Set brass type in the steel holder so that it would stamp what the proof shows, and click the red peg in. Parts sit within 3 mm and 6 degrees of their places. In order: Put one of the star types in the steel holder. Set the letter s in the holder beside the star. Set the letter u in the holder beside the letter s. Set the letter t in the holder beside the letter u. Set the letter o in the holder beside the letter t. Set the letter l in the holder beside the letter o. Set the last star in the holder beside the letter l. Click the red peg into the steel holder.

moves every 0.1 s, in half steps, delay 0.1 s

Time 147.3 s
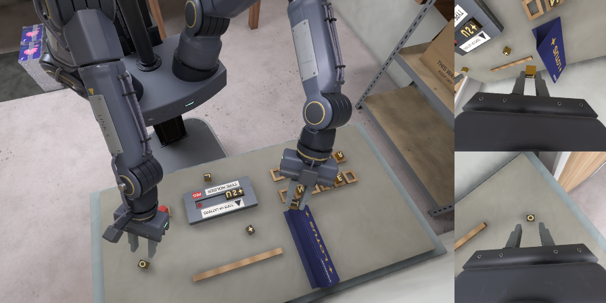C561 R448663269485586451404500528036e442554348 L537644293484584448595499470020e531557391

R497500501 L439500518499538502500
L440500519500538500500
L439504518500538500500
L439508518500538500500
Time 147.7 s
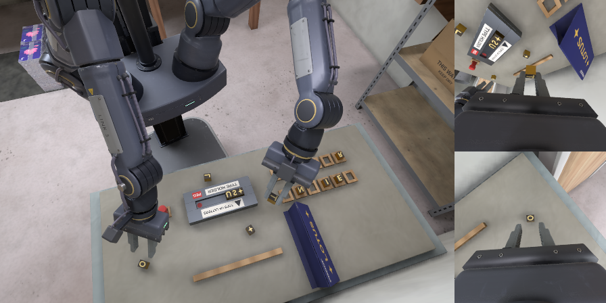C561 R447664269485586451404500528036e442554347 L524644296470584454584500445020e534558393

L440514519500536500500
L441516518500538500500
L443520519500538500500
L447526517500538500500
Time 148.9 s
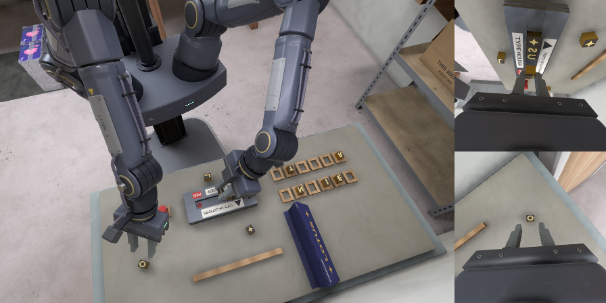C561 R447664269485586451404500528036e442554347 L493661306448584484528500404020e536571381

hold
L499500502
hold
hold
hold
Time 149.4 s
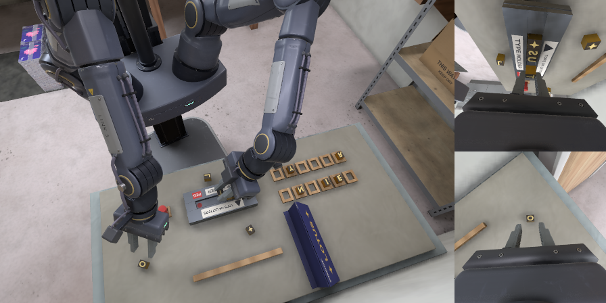C561 R447664269485586451404500528036e442554347 L493662306448584484529500404020e536572380

hold
hold
hold
R497498501
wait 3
R494520491 L502508501
R491538482 L503518502
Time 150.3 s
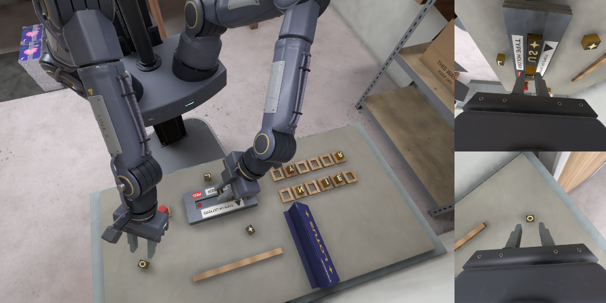C561 R447664269485586450404500528036e442554347 L493663306448584484529500404020e536572380

R492542477 L502522501
R494532481498500499500 L500518500500502500500
R494520488 L501514503
R496510495 L502510504
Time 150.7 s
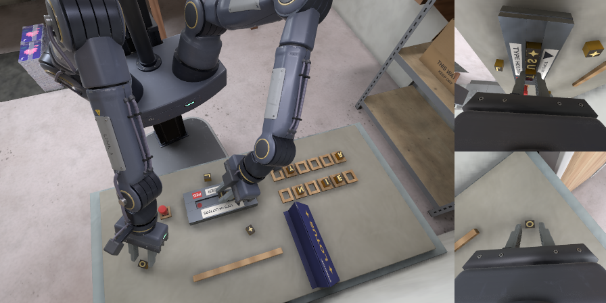C561 R446672264485586450404500528036e445560342 L494667306447584485528500404020e537574379

L503506502
L502504501
L502504501
L501504503
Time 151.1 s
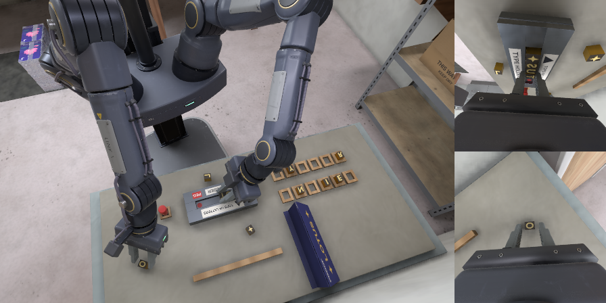C561 R446673264486585450404500528036e445561341 L494669306447584485528500404020e538575379

hold
hold
R499498502500500500464 L501502503500500500516
hold
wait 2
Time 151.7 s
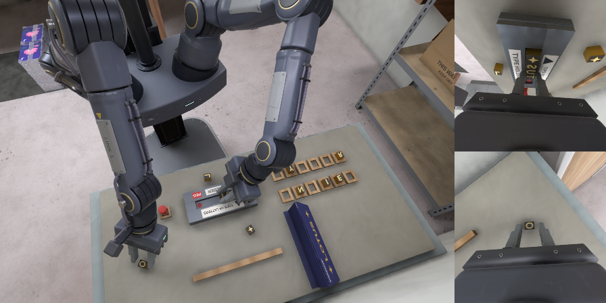C561 R445673264486585450404500528035e445561341 L494669306447583484528500404020e538576379

hold
L497498501
L497492501
L500470500500498500500
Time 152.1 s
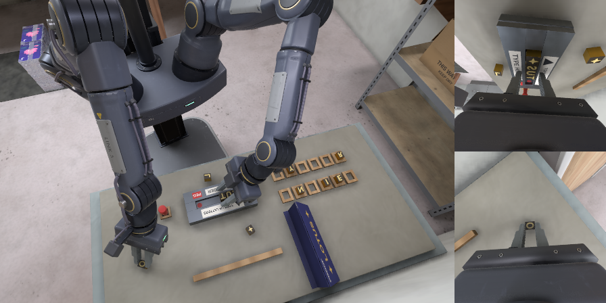C561 R446673264485585450404500528020e445561341 L495670306447584485528500404036e538576379

L501452498499494497500
L505456496502482494500
L505474496504470491500
L506488495505464489500
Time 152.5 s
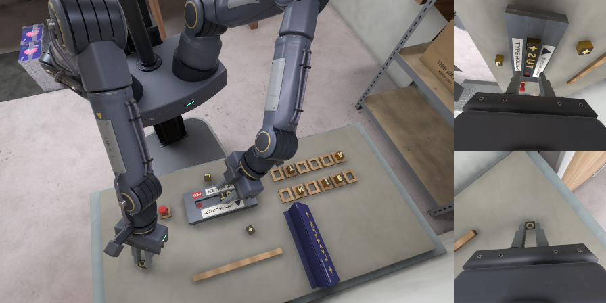C561 R445673264485586450404500528020e445561341 L495662305451585481537500407036e536570381

R500494500 L506492495505462489500
R501470503 L506494495507462490500
R504448505500496500500 L506494495507464490500
R514444515500484500500 L506494495508464488500
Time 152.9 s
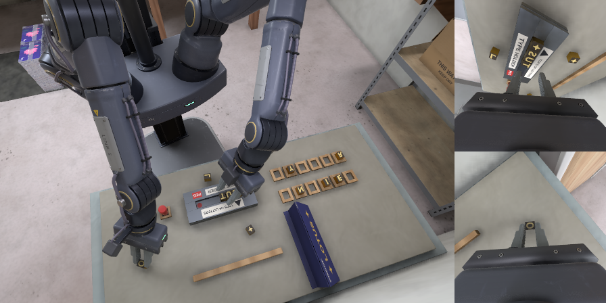C561 R446669264486585450404500528020e444559342 L497661304464590473561500421036e529562382

R525454524500470500500 L508494496510462490500
R527466528500462500500 L508496496508462491500
R525478527500460500500 L509498494508462491500
R526484525500460500500 L507498493510462492500
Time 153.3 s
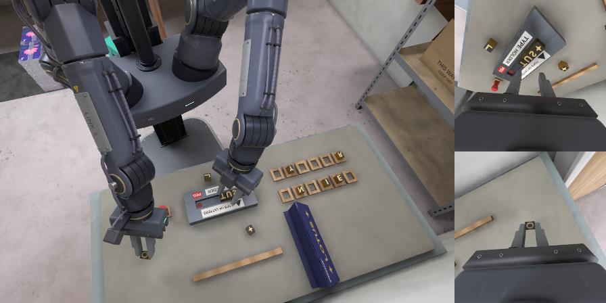C561 R451661269497586448400500506020e436551346 L499660302478593471580500440036e519556381

R526486525500462500500 L507496493512464494500
R526488525498462499500 L508496496512464494500
R526490525498460499500 L508498496511464495500
R526492525500460500500 L508498496512462496500
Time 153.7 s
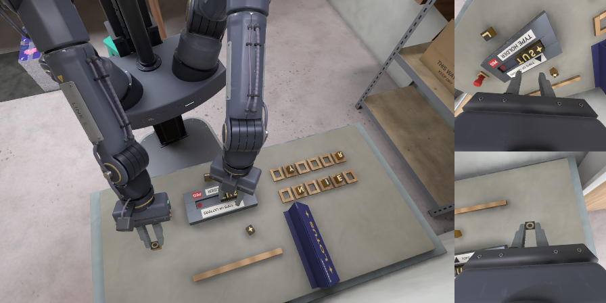C561 R456658274512585449403500477020e429546347 L501659301490596475593500464036e508554377

R525492527500462500500 L509496494512462496500
R527492528500460500500 L507498493512462496500
R527494528500460500500 L509498494511464498500
R528496527500462500500 L508500496512464501500
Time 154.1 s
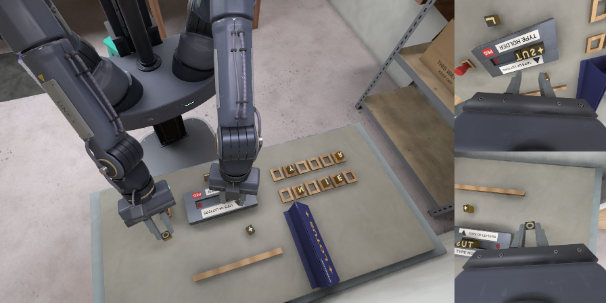C561 R462657279526585455413500450020e420544344 L503659299499598482600500491036e500554373

R529498528500462500500 L509498494512462501500e471516475
R527498528500460500500 L509498494512462501500
R527498528500460500500 L507498493512464501500
R527498528501460498500 L508500496512464504500
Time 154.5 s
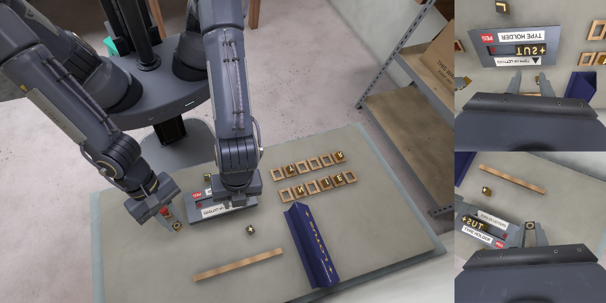C561 R468657284537585464431499427020e409545337 L505659298502600491598500519036e494557369

R529498528501460498500 L509498497512464504500
R528498527500460500500 L511498495511462505500
R528498529500460500500 L509498494511462505500
R530498530500460500500 L509500494511464505500
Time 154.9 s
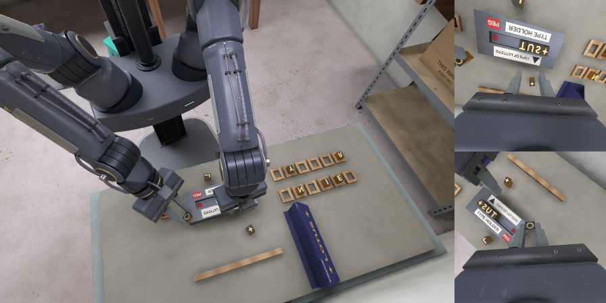C561 R474657290546586477455500411020e397550327 L506659296500600500589500545036e493562365

R529498528500460500500 L508498496510464507500
R529500528500460500500 L509498497509462508500
R529502528501462498500 L511500495509462508500
R528502529501460498500 L509500494509464508500
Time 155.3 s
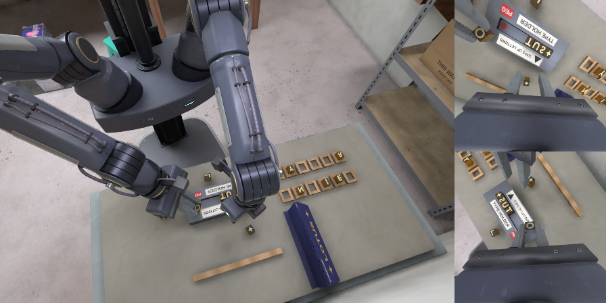C561 R480657295551586491483500401020e390559319 L508659295494600507574500567036e494568361

R528502529498460499500e490556462 L509500494508464510500
R528504527498460499500e498554464 L508498496508464510500
R527506528500462500500e507552469 L509498497508462510500
R528506527500466500500e514544473 L509498494505462511500
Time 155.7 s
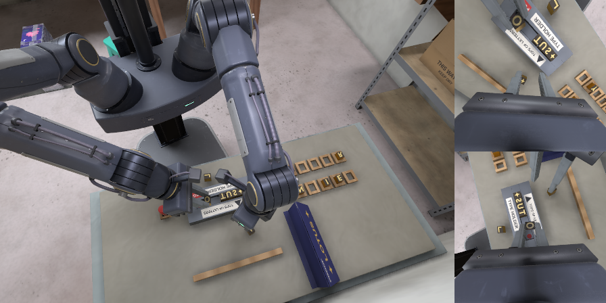C561 R486658301552585506512500401020e388569312 L510659293484598510553500585036e498573358

R525510524500474500500e518536478 L511500495504464512500
R516516519500484500500e517526485 L509500497504462512500
R509518511e514518490 L509500497504462512500
R502510504 L508498496502464511500
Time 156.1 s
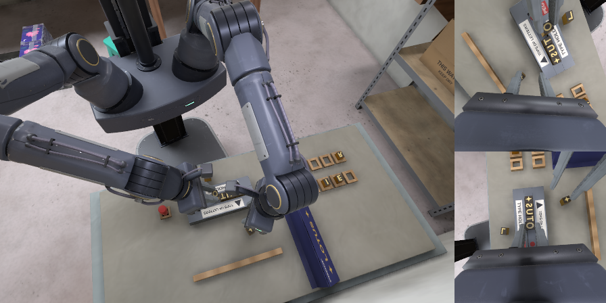C561 R490661305550585515528500404020e391577307 L512659291474596508527500596036e502577357

R501504503 L509498494502464511500
L508500496501464513500
L509500494500462514500
L508500496498462513500
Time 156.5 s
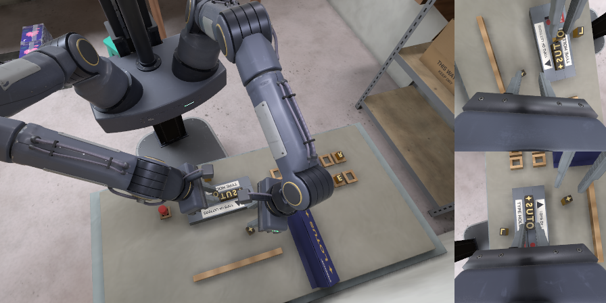C561 R490662305550585515528500404020e391578307 L514659290464593500500500600036e507578358

L508500496498462510500
L508500496496464512500
L508500496496464512500
L511500495496462512500
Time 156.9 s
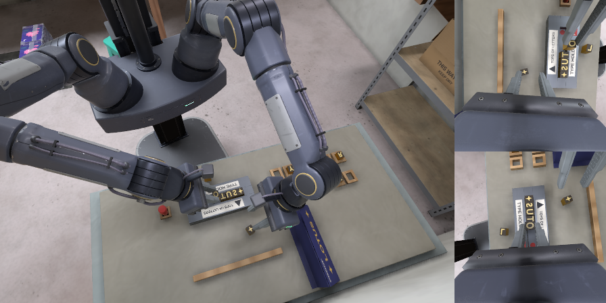C561 R490662305550585515528500404020e391578307 L516660288457589488473500596036e511575361

L509502494495464511500
L508504496494470508500
L505506496495476507500
L503512499497484505500
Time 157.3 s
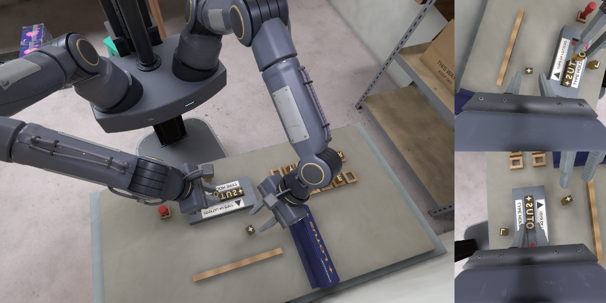C561 R491662305550585515528500404020e391577307 L518661287455586474451500587036e514572364

L502514501
L502510501500498500500
L499504502
L499500502
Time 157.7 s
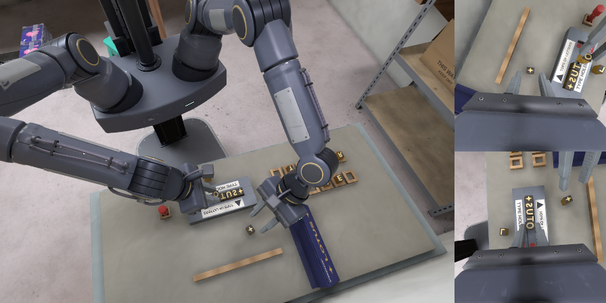C561 R491662305550585515528500404020e391578307 L518664286455585471446500584036e515573364

hold
hold
R499500502
R499508502
R497518501
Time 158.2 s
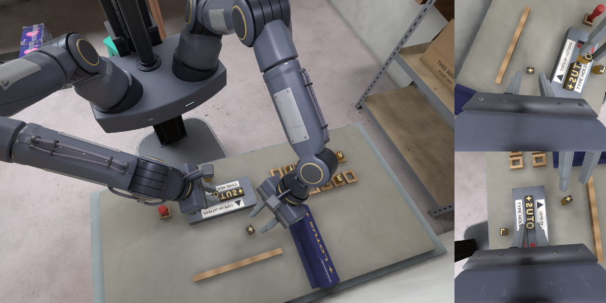C561 R490662305550585515528500404020e391578307 L518664286455585471446500584036e515573364

R497520501
R497518501
R501514503
R503510502
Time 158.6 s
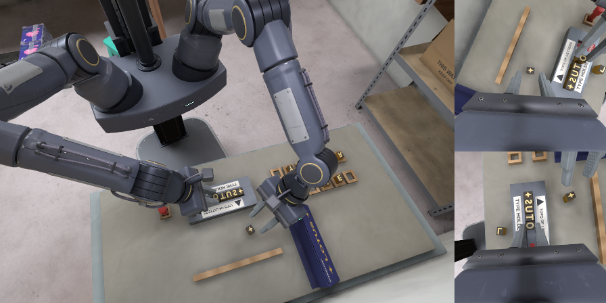C561 R490667305550585515528500404020e392580306 L518664286455585471446500584036e515573364

R503506502
R503504502
R502504501
R501504503
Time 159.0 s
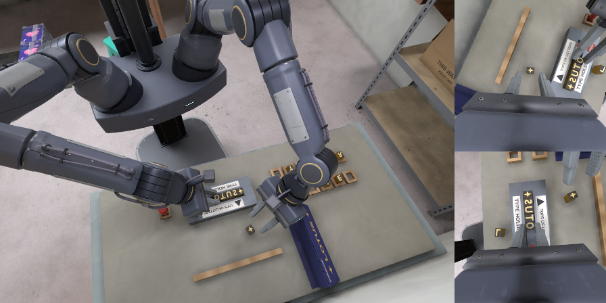C561 R491668305550585515528500404020e393581305 L518664286455585471446500584036e515573364

hold
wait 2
R499500502500500500516
hold
hold
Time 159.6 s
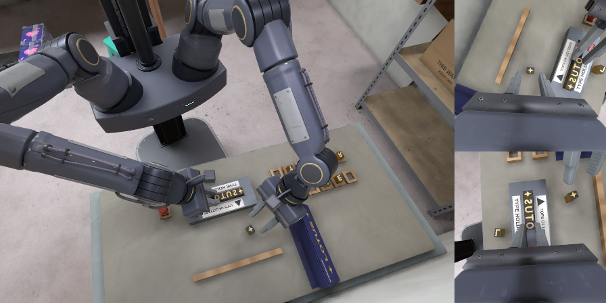C561 R491669305550585515528500404020e393581305 L518664286455585471446500584036e515573364

hold
hold
hold
R501494503
R501472503
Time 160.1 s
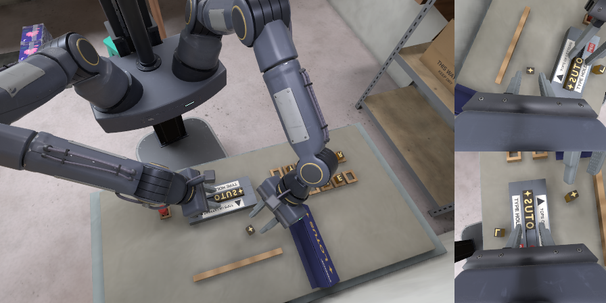C561 R491669305550585515528500404036e393581305 L518664286455585471446500584036e515573364

R498452506500504500500
R496454509500516500500
R496470517500530500500
R495484518500538500500
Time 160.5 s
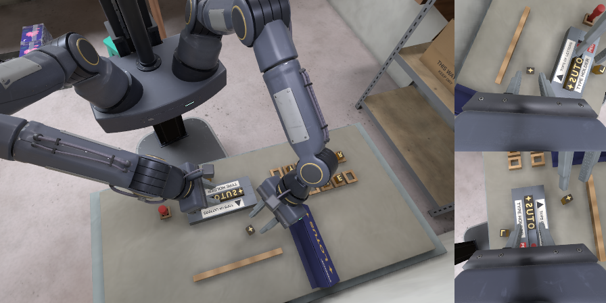C561 R491662306551585512523500403036e392575308 L518664286455585471446500584036e515573364

R495490521499540502500
R492494522499540502500
R492494522500540500500
R492496522500540500500
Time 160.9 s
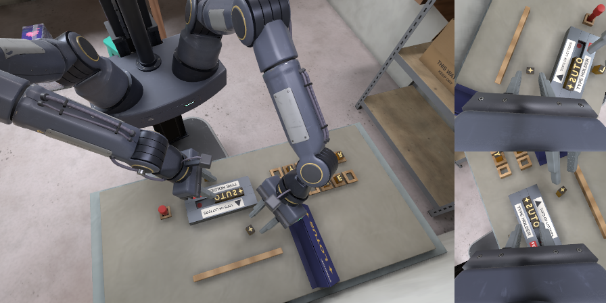C561 R490660310551586497495500400036e399560318 L518664286455585471446500584036e515573364

R494498523500540500500
R494498523500540500500
R492498522502540501500
R491498520501540503500
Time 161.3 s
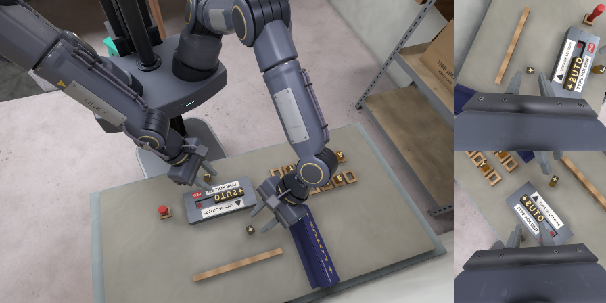C561 R488659314549586483466500406036e415546338 L518664286455585471446500584036e515573364

R492498519499540502500
R494496520499540502500
R492498522499540502500
R491500520500540500500
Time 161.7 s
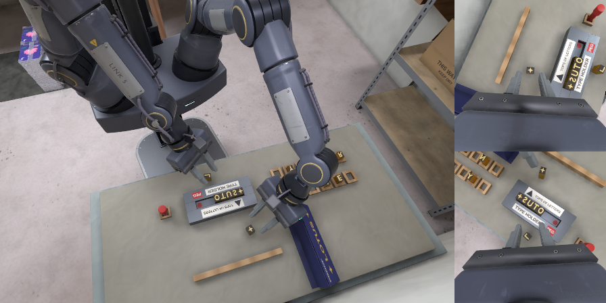C561 R487659318541586470441500420036e430541359 L518664287455585471446500584036e515573364

R494500520500538500500
R492500522500538500500
R492500522499540502500
R491500520499540502500
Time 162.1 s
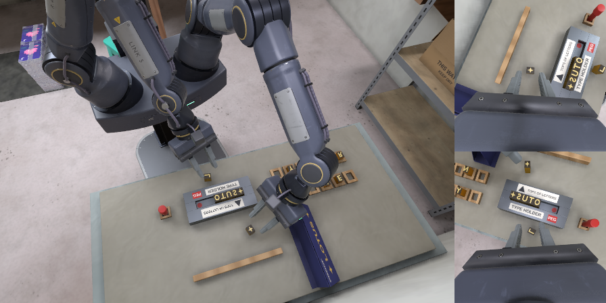C561 R486659322531586460420500440036e439543377 L518664286455585471446500584036e515573364

R492502522500540500500
R492502522500538500500e518516544
R492504519500538500500e517516536
R493506517500534500500e517518531
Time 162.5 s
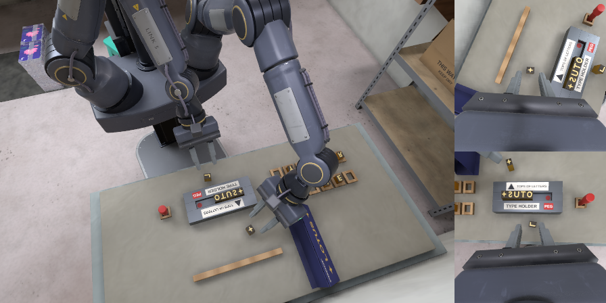C561 R484660326517586452406500466036e444546390 L518664287455585471446500584036e515573364

R494508513500526500500e517518524
R496512509500516500500e519516515
R497516505500508500500
R496512502
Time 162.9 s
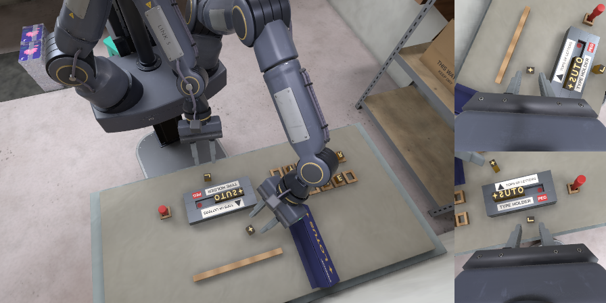C561 R483662329508586450401500485036e447550396 L518664287455585471446500584036e515573364

R497506501
hold
R499500502
hold
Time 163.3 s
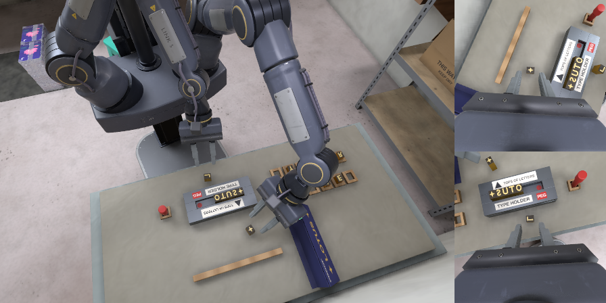C561 R483664329507586450401500486036e449551397 L518664287455585471446500584036e515573364

hold
R500520490
R502540480
R502544477
R501534481
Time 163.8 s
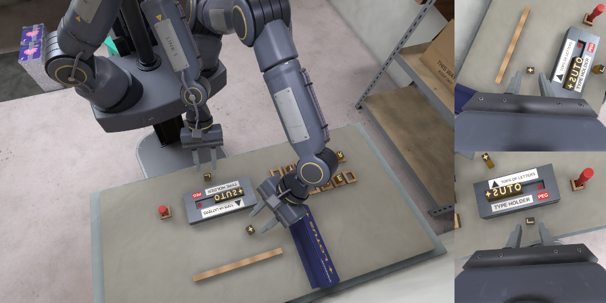C561 R484669326507586450401500486036e453554395 L518664287455585471446500584036e515573364

R500520490
R498508496
R498502499
hold
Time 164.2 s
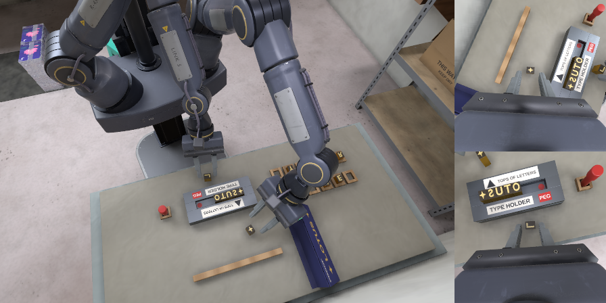C561 R484673324507586450401500486036e457558393 L518664287455585471446500584036e515573364

hold
hold
R497500501500502500464
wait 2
R499498502
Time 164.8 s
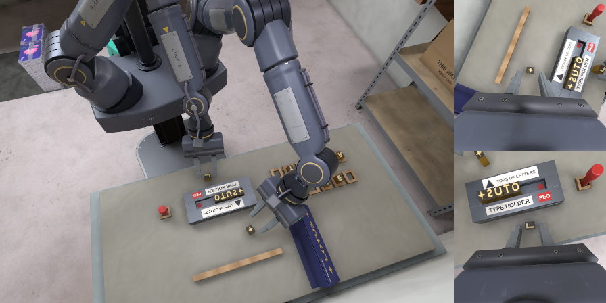C561 R484673324506586450401500487036e457558392 L518664287455585471446500584036e515573364

hold
hold
R499486502
R497462501
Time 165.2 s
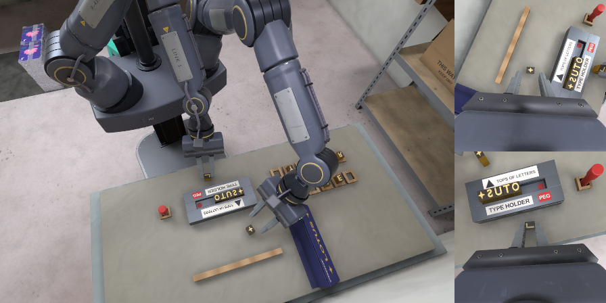C561 R484673324506586450401500487020e457558392 L518664287455585471446500584036e515573364

R498450499500492500500
R498454496500478500500
R498468492500468500500
R500478490500464500500
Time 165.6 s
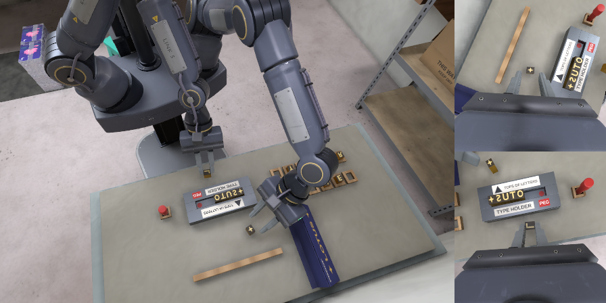C561 R484666324508586450401500483020e451552391 L518664287455585471446500584036e515573364

R500484490500464500500
R501486491500464500500
R500488490500464500500
R499490487499464497500
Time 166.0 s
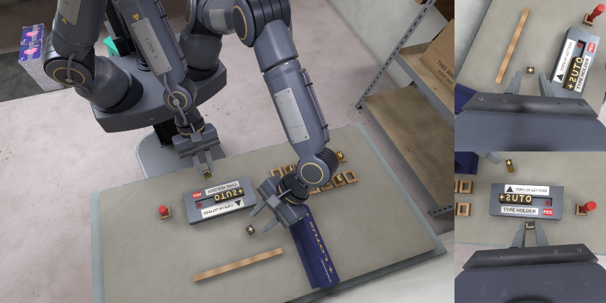C561 R484662321522587455411499455020e444546382 L518664287455585471446500584036e515573364

R500492486501462498500
R500492486500462500500
R501492484500462500500
R500494486500464500500
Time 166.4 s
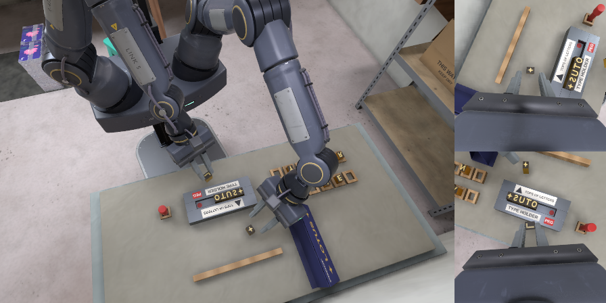C561 R485660318534586463427500432020e436542369 L518664286455585471446500584036e515573364

R500496483500464500500
R499498484500464500500
R500498486500462500500
R500498486500462500500
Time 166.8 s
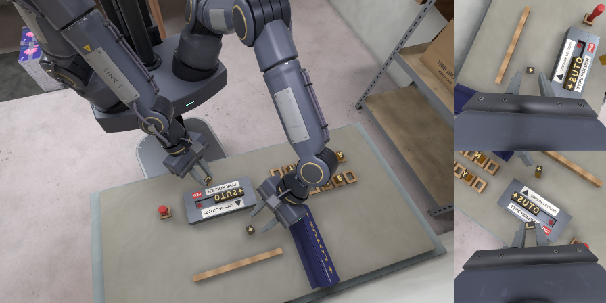C561 R485660315542587473447500415020e425542351 L518664286455585471446500584036e515573364

R501496484501464498500
R501498484501464498500
R501498484500464500500
R501498484500464500500
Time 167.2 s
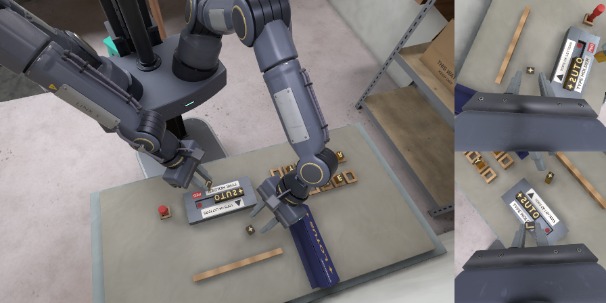C561 R486659311548587486472500404020e407549330 L518664286455585471446500584036e515573364

R502498487501464498500
R502498487501464498500
R501498484498462499500
R501498484498462499500
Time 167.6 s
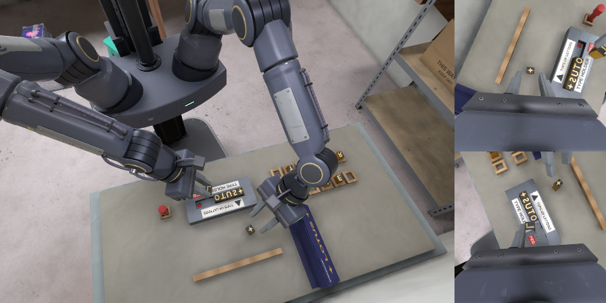C561 R486659307550587499498500400020e394562316 L518664286455585471446500584036e515573364

R502500487500464500500
R501504491501472498500e484556470
R502510494500480500500e493546475
R499514497498488499500e499530484
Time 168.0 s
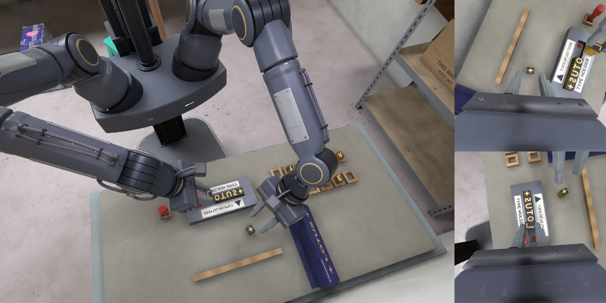C561 R486660304549586512523500403020e388574309 L518664286455585471446500584036e515573364

R500512500
R499508502500498500500
R501502503
hold
